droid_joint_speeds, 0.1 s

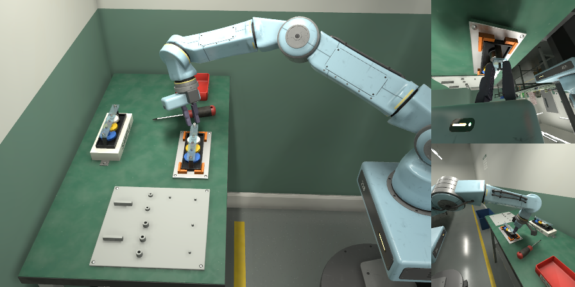R joints 37 67 39 51 -55 107 -163, 652 -208 65, -24 31 -92, -86 -51 5, 15. Torso joints 439. Base. Camera 555 698 741, 3 -76 -65, -100 -4 0

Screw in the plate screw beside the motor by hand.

[0.00, -0.07, 0.00, 0.09, -0.01, -0.10, 0.06, 0.79, 0.000, 0.000, 0.000, 0.00]
